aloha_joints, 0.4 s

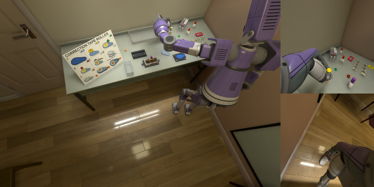R joints 11 20 -41 39 -131 23 -9, 76 -242 410, 48 19 -86, -87 -1 -49, 96, tips 15 -12 123, 21 106 124, 4 106 125, -13 107 122. L joints 73 70 -48 62 128 -65 -20, 528 413 977, -9 -65 -76, -99 14 0, 6, tips 15 -31 125, 16 -59 125, 7 -44 69, -10 -41 61. Torso joints 447. Base. Camera -580 692 1917, 38 -2 -93, 7 -100 5
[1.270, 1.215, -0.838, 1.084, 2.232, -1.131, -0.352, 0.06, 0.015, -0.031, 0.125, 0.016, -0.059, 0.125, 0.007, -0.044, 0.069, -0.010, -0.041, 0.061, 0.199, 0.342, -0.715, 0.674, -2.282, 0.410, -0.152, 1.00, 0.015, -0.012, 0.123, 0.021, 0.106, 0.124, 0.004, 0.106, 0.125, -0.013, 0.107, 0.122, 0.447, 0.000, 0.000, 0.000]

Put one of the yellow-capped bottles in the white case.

[1.162, 1.313, -0.766, 0.879, 2.359, -1.462, -0.677, 0.00, 0.015, -0.035, 0.124, 0.016, -0.055, 0.124, 0.007, -0.044, 0.069, -0.010, -0.041, 0.061, 0.199, 0.342, -0.716, 0.674, -2.282, 0.410, -0.152, 1.00, 0.015, -0.012, 0.123, 0.021, 0.106, 0.124, 0.004, 0.106, 0.125, -0.013, 0.107, 0.122, 0.447, 0.000, 0.000, 0.000]
